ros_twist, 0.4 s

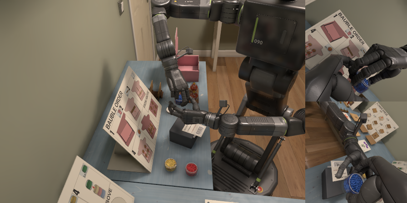R 421 -180 204, 0 0 -100, 38 92 0, 44, tips 15 15 124, 24 73 125, 6 74 125, -10 42 56, -22 42 51. L 424 -178 194, -38 -93 0, -93 38 0, 78, tips 15 0 125, 23 -93 126, 6 -93 125, -10 -40 66, -21 -39 59. Base. Camera 999 295 829, -50 -58 -64, -71 70 -7

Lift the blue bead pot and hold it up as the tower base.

right_twist: {linear: {x: -0.001, y: 0.000, z: 0.000}, angular: {x: 0.00, y: 0.00, z: 0.00}}
right_gripper: {position: 0.029}
right_thumb: {thumb_x: 0.000, thumb_y: 0.000, thumb_z: 0.000}
right_index: {index_x: 0.000, index_y: 0.000, index_z: 0.000}
right_middle: {middle_x: 0.000, middle_y: 0.000, middle_z: 0.000}
right_ring: {ring_x: 0.000, ring_y: 0.000, ring_z: 0.000}
right_little: {little_x: 0.000, little_y: 0.000, little_z: 0.000}
left_twist: {linear: {x: 0.000, y: 0.000, z: 0.000}, angular: {x: 0.00, y: 0.00, z: 0.00}}
left_gripper: {position: 0.066}
left_thumb: {thumb_x: 0.000, thumb_y: -0.019, thumb_z: 0.001}
left_index: {index_x: 0.000, index_y: 0.021, index_z: 0.001}
left_middle: {middle_x: 0.000, middle_y: 0.023, middle_z: 0.000}
left_ring: {ring_x: 0.000, ring_y: 0.000, ring_z: 0.000}
left_little: {little_x: 0.000, little_y: 0.000, little_z: 0.000}
cmd_vel: {linear: {x: 0.000, y: 0.000}, angular: {z: 0.000}}
